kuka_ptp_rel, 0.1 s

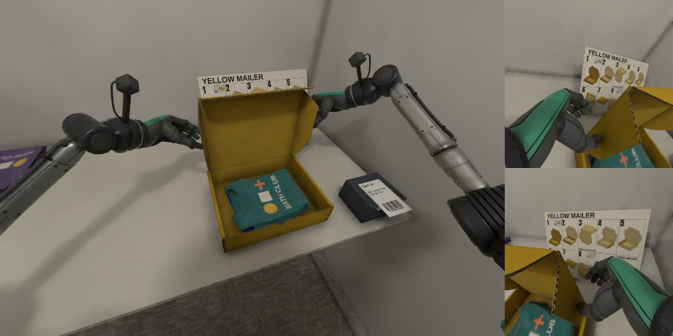R joints 64 45 -31 70 90 -73 15, 638 -248 191, -14 65 -74, 99 15 -6, 46, tips 14 16 124, 21 77 125, 4 77 125, -13 78 122, -28 80 109. L joints 50 44 -38 109 57 -52 75, 585 64 193, 10 -81 -58, -99 -16 5, 47, tips 14 -15 124, 21 -78 125, 4 -78 125, -12 -78 121, -28 -80 109. Torso joints 222. Base. Head -9 34. Camera 153 -13 477, 72 -12 -68, -15 -99 2

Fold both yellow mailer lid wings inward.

R: PTP_REL {A1 -0.27, A2 0.13, A3 0.02, A4 0.65, A5 -0.06, A6 0.16, A7 0.43}
R: GRIP(49.6)
L: PTP_REL {A1 0.03, A2 -0.18, A3 -0.09, A4 0.16, A5 -0.34, A6 -0.14, A7 0.31}
L: GRIP(48.2)
